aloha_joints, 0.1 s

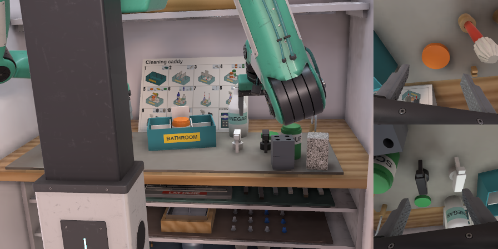R joints -17 20 -2 119 17 -74 4, 431 -311 956, 42 5 -91, -12 99 0, 80. L joints 27 25 -48 84 32 -75 21, 588 172 901, 20 -7 -98, 32 95 0, 80. Torso joints 908. Base. Camera -858 -316 1287, 95 16 -28, 15 -99 -5
[0.469, 0.442, -0.838, 1.465, 0.558, -1.301, 0.359, 0.73, -0.299, 0.345, -0.029, 2.073, 0.291, -1.299, 0.074, 0.73, 0.908, 0.000, 0.000, 0.000]

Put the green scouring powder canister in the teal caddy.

[0.469, 0.441, -0.838, 1.464, 0.557, -1.301, 0.359, 0.73, -0.380, 0.458, 0.084, 2.077, 0.463, -1.244, -0.011, 0.73, 0.908, 0.000, 0.000, 0.000]
